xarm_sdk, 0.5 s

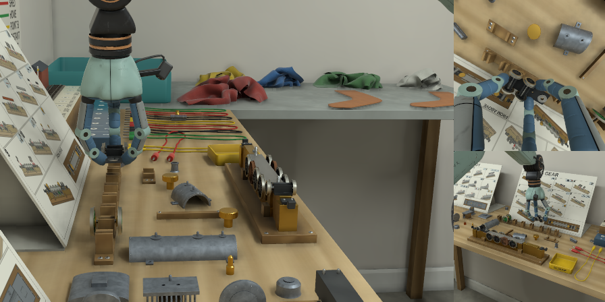R 609 133 73, 2 -13 -99, -25 96 -13, 42, tips 0 -46 148, 18 9 147, -18 9 148. Base. Camera 340 1053 304, 10 -97 -23, -99 -11 3
arm.set_servo_cartesian([609.3, 133.3, 72.6, -172.5, -0.8, -165.6])
arm.set_gripper_position(249)
arm.move_thumb(0.0, -46.5, 147.5)
arm.move_index(18.0, 9.1, 147.5)
arm.move_middle(-17.6, 9.1, 147.7)
base.move(0.0, 0.0, 0.0)

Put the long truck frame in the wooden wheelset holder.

arm.set_servo_cartesian([612.4, 135.1, 54.1, -172.6, -0.4, -165.6])
arm.set_gripper_position(160)
arm.move_thumb(0.0, -43.5, 147.3)
arm.move_index(9.3, 7.1, 144.4)
arm.move_middle(-9.0, 7.3, 144.6)
